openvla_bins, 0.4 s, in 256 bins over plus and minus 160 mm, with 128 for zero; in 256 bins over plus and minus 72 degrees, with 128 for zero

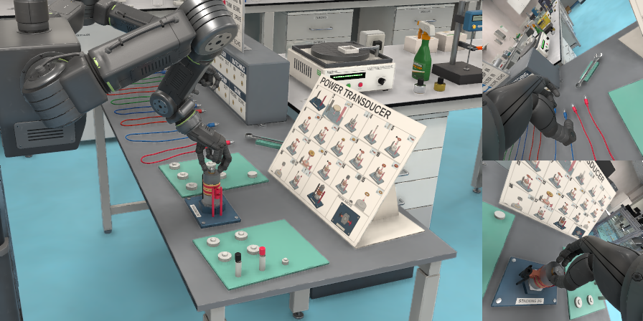R -68 15 1493, 0 92 40, 100 3 -7, 25, tips 13 19 105, 20 56 105, 5 57 105, -8 35 49, -18 33 45. L -106 -198 1820, -2 91 41, -75 26 -61, 32, tips 12 -9 91, 13 -70 91, 6 -37 62, -8 -34 55, -18 -33 50. Base. Camera 753, 2 -91 -41

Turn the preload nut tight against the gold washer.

127 129 128 130 50 94 81 128 131 128 128 128 128 128 128 128 128 127 132 128 128 128 128 128 128 128 128 128 102 128 128 128 128 128 128 128 128 128 128 128 128 128 128 128 128 128 128
